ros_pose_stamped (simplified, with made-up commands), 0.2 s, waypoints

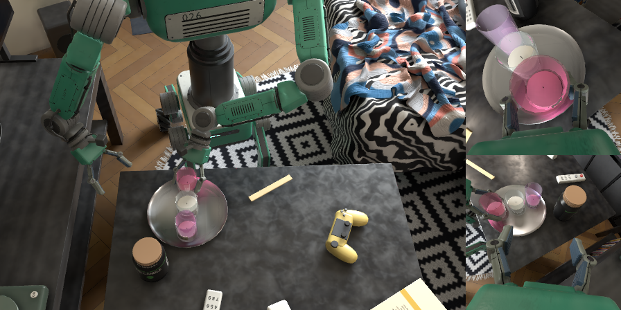R 455 -382 198, 54 45 -71, 64 -77 0, 94. L 437 -189 52, 55 -46 -70, -64 -77 0, 63. Base. Camera 1226 -251 1316, -56 15 -82, 26 97 0
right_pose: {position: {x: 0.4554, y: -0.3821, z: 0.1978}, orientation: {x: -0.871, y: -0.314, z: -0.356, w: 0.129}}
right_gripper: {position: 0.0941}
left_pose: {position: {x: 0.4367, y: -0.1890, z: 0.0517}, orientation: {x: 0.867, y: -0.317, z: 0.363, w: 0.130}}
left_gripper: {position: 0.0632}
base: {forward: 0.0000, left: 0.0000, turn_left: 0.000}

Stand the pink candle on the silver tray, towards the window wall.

right_pose: {position: {x: 0.4553, y: -0.3822, z: 0.1978}, orientation: {x: -0.871, y: -0.314, z: -0.356, w: 0.129}}
left_pose: {position: {x: 0.4364, y: -0.1891, z: 0.0457}, orientation: {x: 0.865, y: -0.318, z: 0.366, w: 0.131}}
left_gripper: {position: 0.0965}
